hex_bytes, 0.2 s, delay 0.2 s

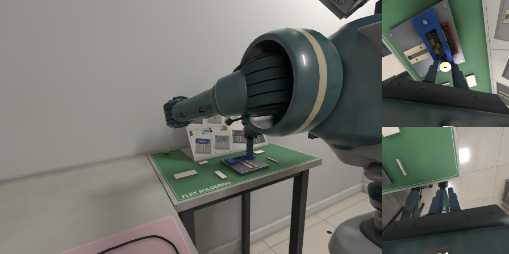R 464 204 670, 0 100 -1, 91 0 40, 15. L 225 270 696, 0 100 0, 22 1 98, 33. Base. Camera 1161, -1 21 98, 100 6 0

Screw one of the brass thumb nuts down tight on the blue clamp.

800800800800800800DBE7FF801805803801863FFF800800800
